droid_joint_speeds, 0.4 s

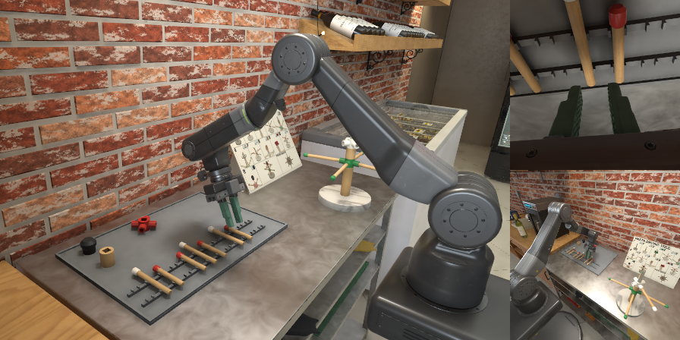R joints -9 62 63 5 80 10, 593 35 76, -42 3 -91, -6 -100 0, 26. Torso joints 539. Base. Camera 18 759 577, 54 -76 -35, -81 -59 5

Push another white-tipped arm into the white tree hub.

[-0.04, 0.05, -0.05, -0.03, 0.02, -0.05, 0.77, 0.000, 0.000, 0.000, 0.000]
